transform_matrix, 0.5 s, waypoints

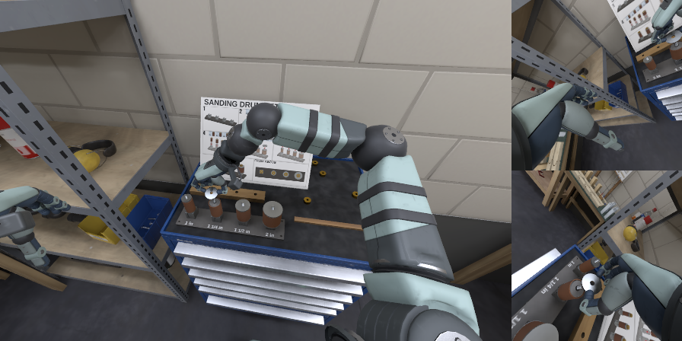R 502 -58 135, -1 0 -100, 53 85 -1, 19, tips 14 17 91, 14 59 92, 5 38 54, -8 35 48. L 399 199 272, 1 -1 -100, -100 0 -1, 81, tips 13 10 103, 18 -89 104, 3 -89 105, -11 -90 102. Base. Camera 130 -32 549, 67 -29 -68, -39 -92 0
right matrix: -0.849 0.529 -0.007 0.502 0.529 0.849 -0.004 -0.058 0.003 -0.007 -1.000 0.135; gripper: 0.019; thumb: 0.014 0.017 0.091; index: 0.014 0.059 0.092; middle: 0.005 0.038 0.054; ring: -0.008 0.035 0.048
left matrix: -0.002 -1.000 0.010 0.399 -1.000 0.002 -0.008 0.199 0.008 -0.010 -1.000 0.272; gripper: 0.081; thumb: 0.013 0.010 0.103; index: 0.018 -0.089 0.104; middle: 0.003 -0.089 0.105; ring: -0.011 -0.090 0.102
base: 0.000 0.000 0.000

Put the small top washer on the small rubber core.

right matrix: -0.844 0.528 -0.097 0.500 0.525 0.849 0.053 -0.060 0.110 -0.007 -0.994 0.128; gripper: 0.004; thumb: 0.014 0.020 0.090; index: 0.015 0.054 0.090; ring: -0.008 0.035 0.049
left matrix: -0.002 -1.000 0.010 0.398 -1.000 0.002 -0.007 0.199 0.007 -0.010 -1.000 0.272
